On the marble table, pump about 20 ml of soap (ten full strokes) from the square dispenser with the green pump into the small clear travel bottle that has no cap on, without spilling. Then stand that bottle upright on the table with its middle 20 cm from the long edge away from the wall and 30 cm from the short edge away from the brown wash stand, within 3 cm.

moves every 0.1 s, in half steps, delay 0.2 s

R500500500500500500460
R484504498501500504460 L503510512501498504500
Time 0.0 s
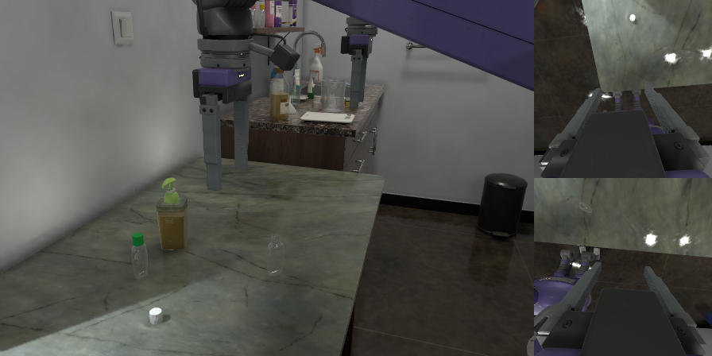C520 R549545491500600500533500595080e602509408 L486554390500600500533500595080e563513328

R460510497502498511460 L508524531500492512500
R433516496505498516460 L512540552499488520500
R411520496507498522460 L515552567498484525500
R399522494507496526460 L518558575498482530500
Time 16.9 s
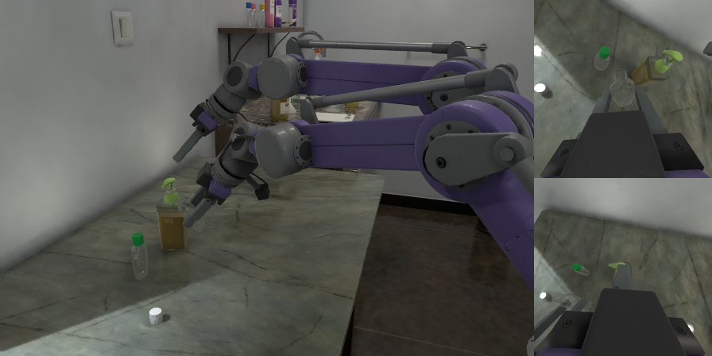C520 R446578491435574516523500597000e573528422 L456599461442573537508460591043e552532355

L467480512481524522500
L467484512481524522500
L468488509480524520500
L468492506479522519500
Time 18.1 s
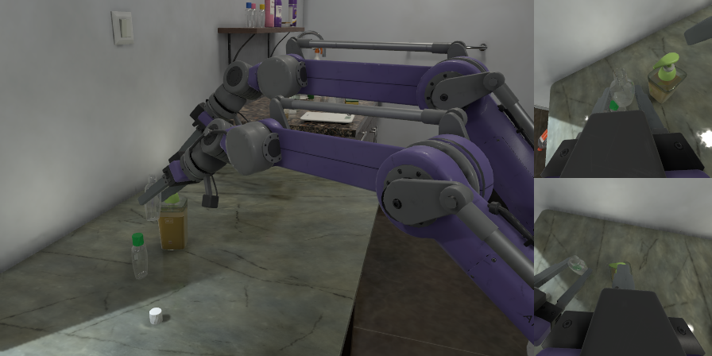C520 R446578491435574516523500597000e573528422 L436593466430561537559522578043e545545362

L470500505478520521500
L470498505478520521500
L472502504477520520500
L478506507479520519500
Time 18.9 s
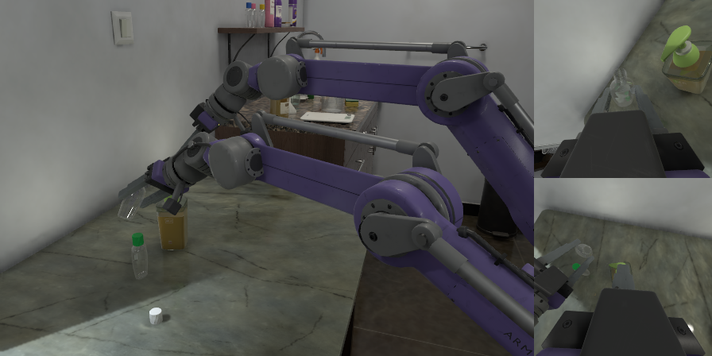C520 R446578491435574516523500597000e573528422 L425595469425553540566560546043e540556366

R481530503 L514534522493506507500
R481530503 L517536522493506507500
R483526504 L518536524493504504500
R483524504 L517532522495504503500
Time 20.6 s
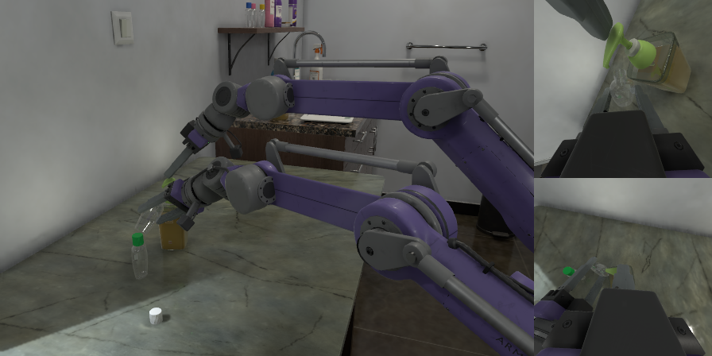C520 R440588492435574515523500597000e567534425 L431608479424551541564569534043e541564371

R500526500
R498536501
R498538501
R498530501
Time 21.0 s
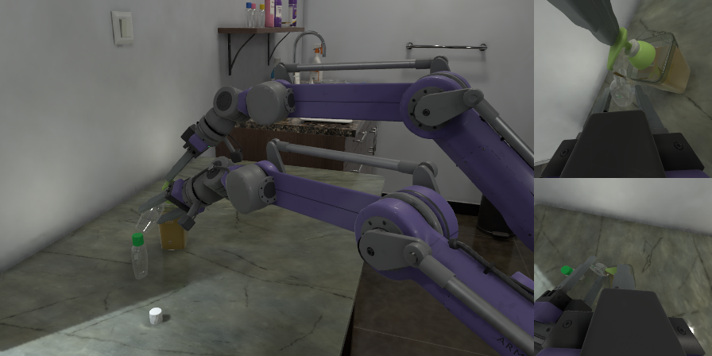C520 R440591492434574516523500597000e567534425 L432608479424551541564569534043e541564371

hold
hold
hold
hold
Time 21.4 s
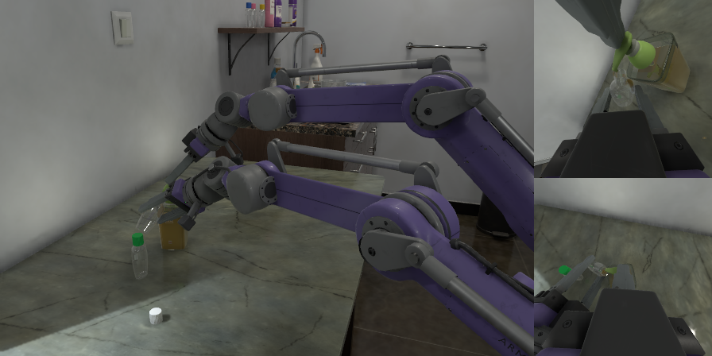C520 R440592492433572517523499597000e568533425 L432608479424551541564569534043e541564371

hold
L496504505
L494506506
hold
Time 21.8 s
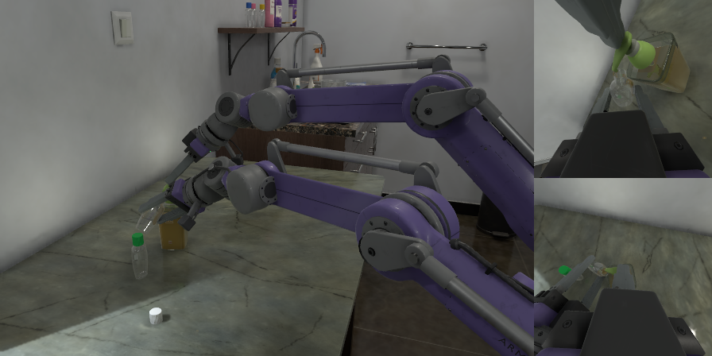C520 R440592492433572517523499597000e568533425 L432608479424551541564569534043e541564371

hold
hold
hold
hold
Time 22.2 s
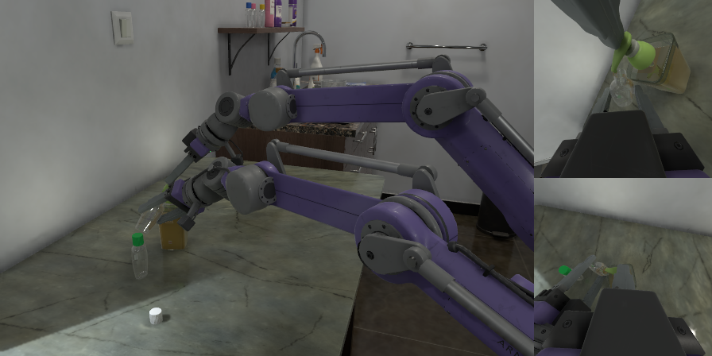C520 R440592492433572517523499597000e568533425 L431608479424551541564569534043e541565372

hold
hold
hold
hold
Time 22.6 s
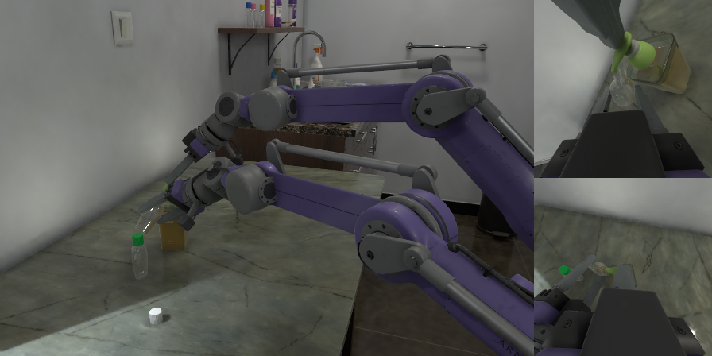C520 R440592492433572517523499597000e568533425 L431608479424551541564569534043e541565371

hold
hold
hold
hold
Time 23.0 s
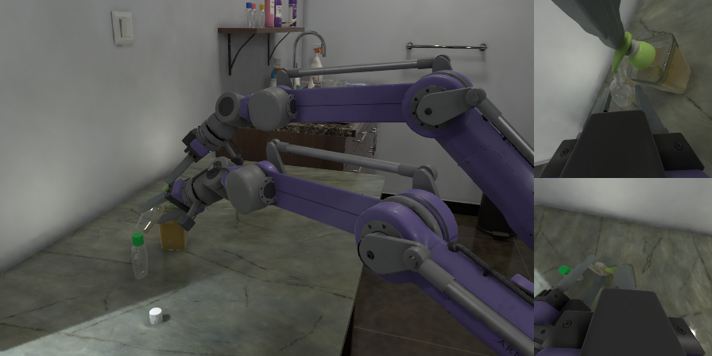C520 R440592492433572517523499597000e568533425 L431608479424551541564569534043e541565371

hold
hold
hold
R498502501
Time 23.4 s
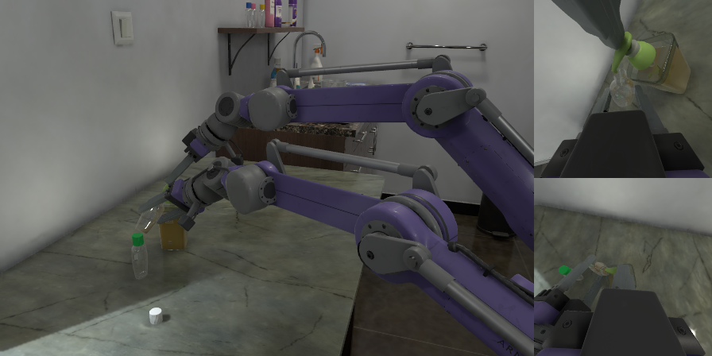C520 R440592492433572517523499597000e568533425 L431608479424551541564569534043e541565371

R498482501
R498480501
R498492501
R498510501
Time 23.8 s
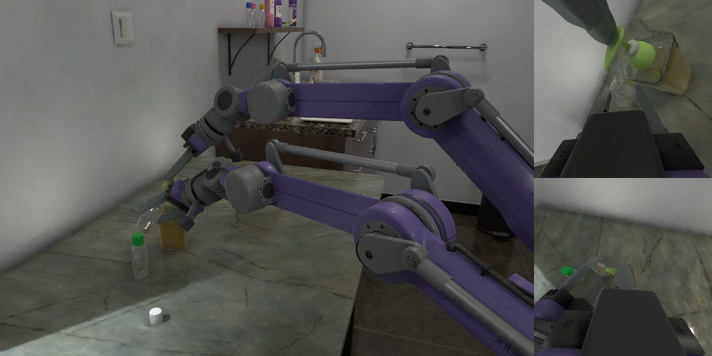C520 R440589492434573516523500597000e568533425 L431608479424551541564569534043e541565371

R500526500
R500536500
R500538500
R498530501
